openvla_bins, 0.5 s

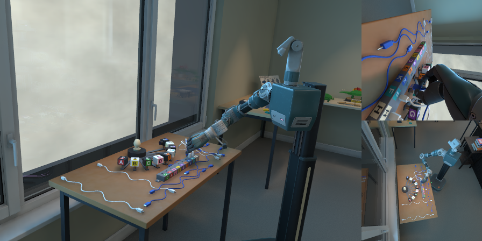R 43 174 1783, -65 51 56, -55 20 -81, 3, tips 20 34 124, 17 60 125, 7 45 63, -10 43 56, -22 41 51. Base. Camera 714, 7 -96 -26

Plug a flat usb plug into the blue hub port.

127 132 129 128 128 128 0 127 117 133 126 138 133 128 128 128 128 128 128 128 128 128 128 128 128
